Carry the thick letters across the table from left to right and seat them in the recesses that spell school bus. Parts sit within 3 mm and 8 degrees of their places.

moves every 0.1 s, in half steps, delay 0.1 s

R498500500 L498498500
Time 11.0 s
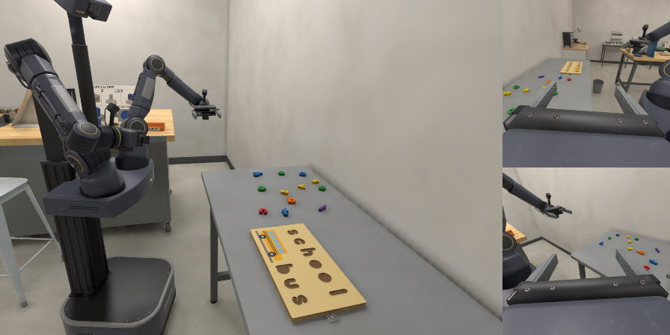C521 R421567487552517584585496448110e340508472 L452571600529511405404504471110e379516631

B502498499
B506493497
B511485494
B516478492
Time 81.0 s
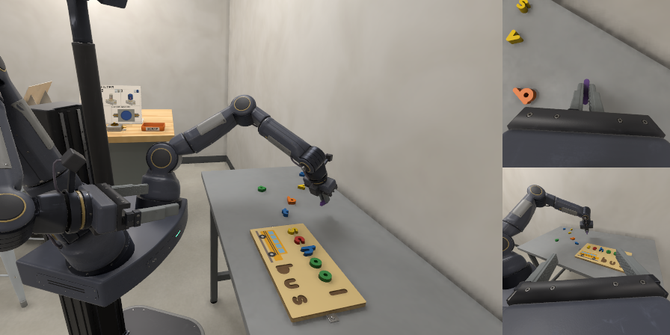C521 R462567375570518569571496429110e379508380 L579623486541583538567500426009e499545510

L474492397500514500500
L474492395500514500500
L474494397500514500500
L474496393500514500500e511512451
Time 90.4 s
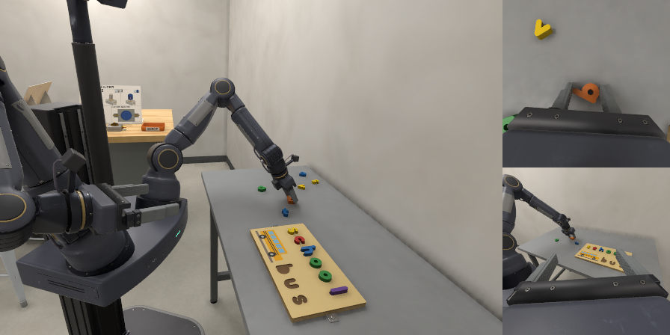C521 R462567376570518569571496429110e379508380 L553635516546587520540500408050e476533534

L498442498e471476499
L498444498e473480499
L498472500
L498494500
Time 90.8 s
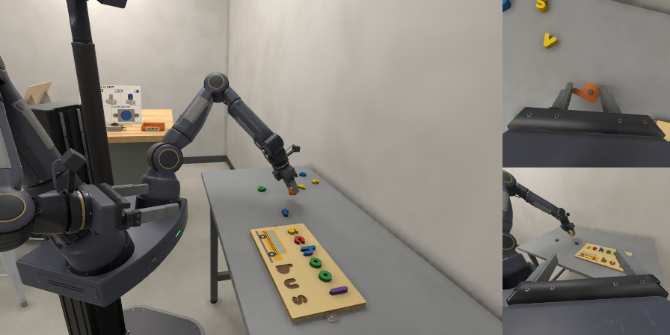C521 R462567375570518569571496429110e379508380 L553625516546587520540500408050e470528534

hold
hold
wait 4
L491496473500510500500
L485492444500520500500
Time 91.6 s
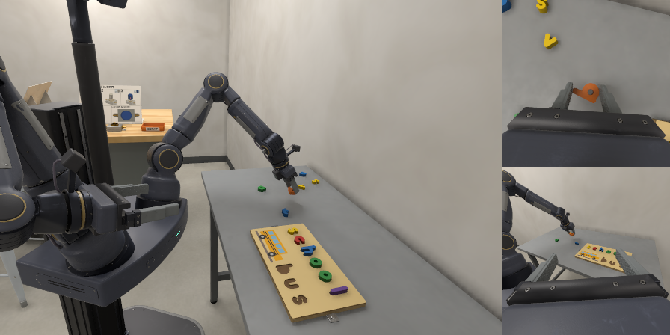C521 R462567376570518569571496429110e379508380 L553625515546587519539500408050e470528534

L481488420502530500500
L478488406500536500500
L476490403500536500500
L475492401500538500500
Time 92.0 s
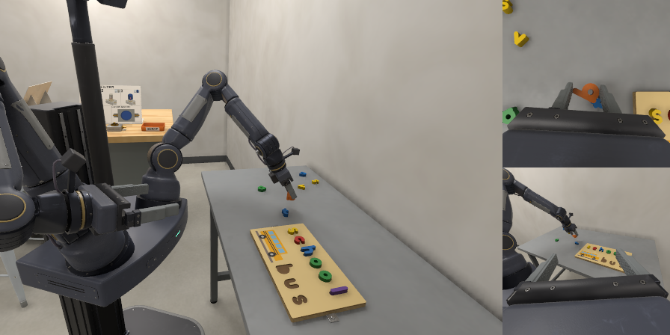C521 R462567376570518569571496429110e379508380 L548623494550587507513500401050e470526530

L475494399498538500500e513504493
L475494399498538500500e519508492
L473496401500538500500e524510487
L473498401500538500500
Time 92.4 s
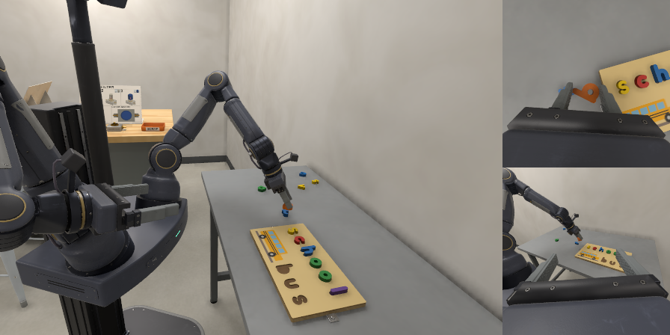C521 R462567375570518569571496429110e379508380 L544622475550587494488500401050e473527529

L473500401498538500500
L473500399498538500500
L473502399500538500500
L473504401500538500500
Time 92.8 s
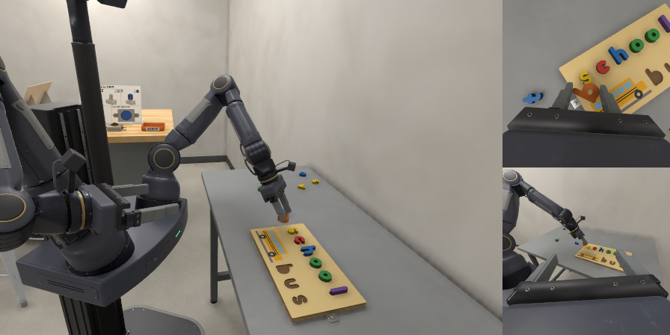C521 R462567375570518569571496429110e379508380 L538622450545587479457500410050e482531523

L471508402500538500500e545532471
L471508402498538500500
L472510404498538500500
L473508409500536500500
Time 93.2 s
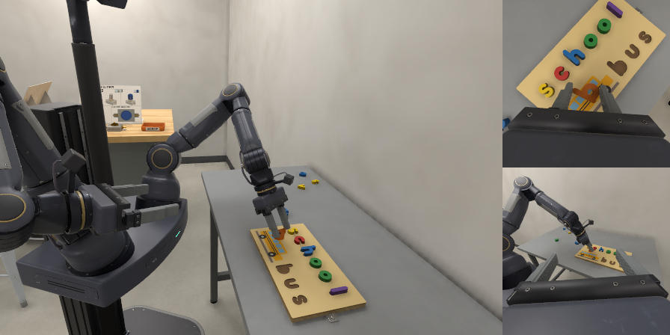C521 R462567375570518569571496429110e379509380 L532624429537587467433500426050e491538515

L476508425500530500500
L482506446498520498500
L490502471498510498500
L496500491500504500500
